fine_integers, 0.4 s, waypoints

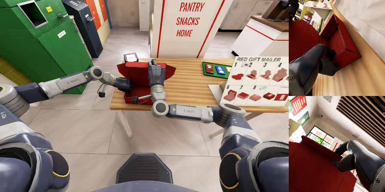R 541 -35 1027, 94 7 -34, 35 -1 94, 12, tips 16 42 122, 24 69 126, 7 70 127, -10 43 56, -22 42 51. L 537 115 841, 28 -9 -96, -2 99 -10, 3, tips 12 -38 123, 23 -55 124, 4 -58 124, -11 -44 56, -22 -42 51. Base. Head 0 52. Camera 107 0 1344, 61 0 -79, 0 -100 0
54098,-3477,102749,14537,15079,10941,1224,1564,4199,12153,2416,6851,12648,663,6994,12745,-1044,4332,5615,-2186,4153,5076,53741,11516,84079,-527,28597,-1378,325,1154,-3814,12348,2318,-5516,12421,392,-5763,12449,-1063,-4359,5599,-2227,-4202,5105,0,0,0,-15,9080

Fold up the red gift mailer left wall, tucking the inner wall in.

50651,-3690,106573,16231,16573,9677,2859,1565,2687,12371,2316,7251,12548,670,6971,12542,-1044,4132,6115,-2094,3926,5595,53668,11577,83404,-559,28736,-1424,28,2012,-7054,10737,2024,-4183,11763,530,-4376,11695,-1073,-4315,5559,-2181,-4201,5103,-11,-5,-6,-41,9055
